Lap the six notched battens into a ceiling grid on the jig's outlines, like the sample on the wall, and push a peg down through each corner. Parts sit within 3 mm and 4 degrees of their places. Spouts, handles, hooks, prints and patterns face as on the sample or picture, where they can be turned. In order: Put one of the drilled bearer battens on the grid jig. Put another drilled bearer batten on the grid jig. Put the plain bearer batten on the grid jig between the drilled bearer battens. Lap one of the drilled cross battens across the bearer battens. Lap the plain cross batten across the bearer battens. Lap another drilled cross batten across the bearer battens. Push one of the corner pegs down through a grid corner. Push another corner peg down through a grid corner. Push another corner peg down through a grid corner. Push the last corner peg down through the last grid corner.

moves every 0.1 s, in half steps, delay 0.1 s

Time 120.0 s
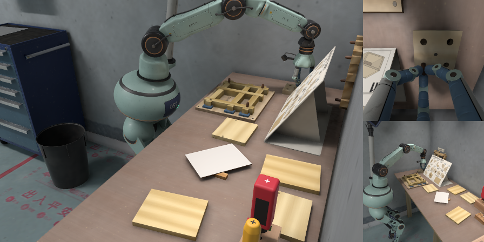C529 R637640587500600500586500552005t500491646i510505646m491505646e553553593

R500466500
R498460499
R493460498
R477464494
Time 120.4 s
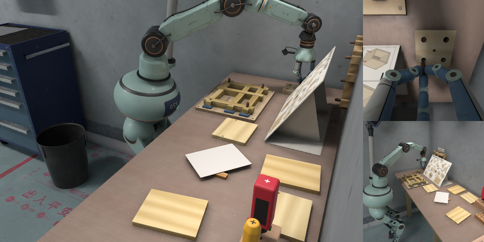C529 R636632586500600500586500552005t500490646i510505646m491505646e551550593

R450466485
R423472479
R407482475
R400488473
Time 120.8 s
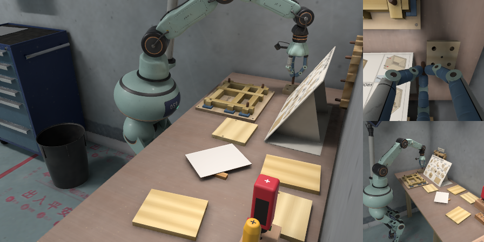C529 R621626582501600500586499552005t500490646i510505646m491505646e540533591

R402494472
R400498473
R400498473
R402498472
